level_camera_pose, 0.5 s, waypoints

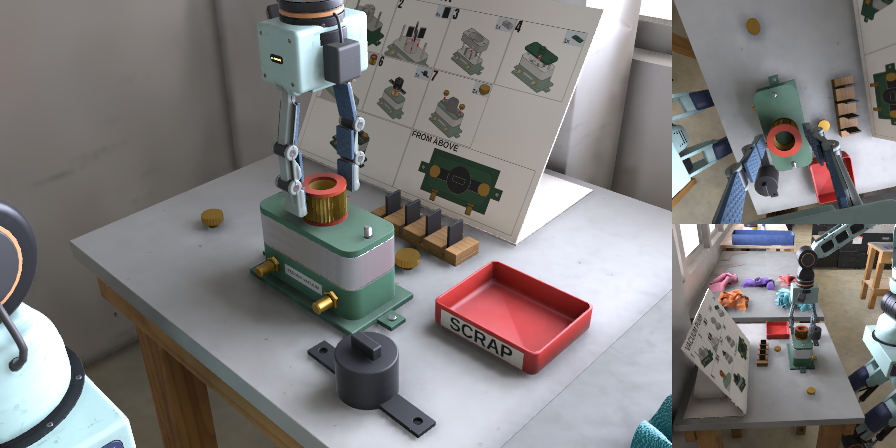R -33 375 713, 0 100 -1, 73 1 69, 66. Camera 513, -2 51 86, 100 5 0
R492594428500600499573501569066

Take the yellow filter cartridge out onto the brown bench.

R492595428500600500573500569046
